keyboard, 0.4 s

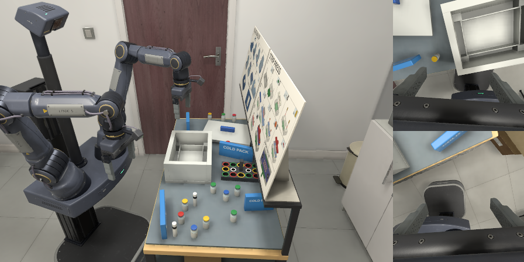R -260 568 712, 0 100 0, -35 0 -94, 110. L -71 550 1075, 0 100 0, -35 0 -94, 110. Base. Camera 774, -1 52 85, 100 2 0

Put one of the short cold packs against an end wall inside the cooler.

R> a1 L> a1 B 60 -12 11.6
